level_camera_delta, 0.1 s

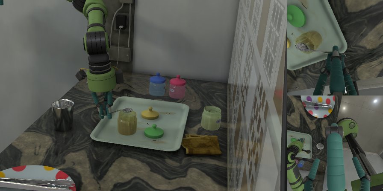R -384 157 874, 0 100 0, -84 0 -55, 102. L -92 496 1036, 12 99 6, -20 8 -98, 14. Camera 594, 2 38 92, 100 -5 0

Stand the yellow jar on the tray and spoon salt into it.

R500500499 L503492502484500513486
